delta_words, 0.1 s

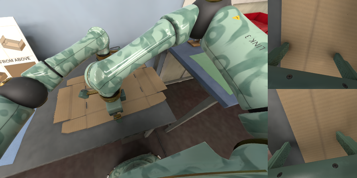R -77 373 164, -2 100 4, -32 -4 95, 110. L -139 383 371, 0 100 0, 31 0 -95, 110. Base. Head -17 54. Camera 398, 0 81 58, 100 0 0

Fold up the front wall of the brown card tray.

R down 4 away 10 ccw 1 L down 8 tipaway 0 open 1 B500500500
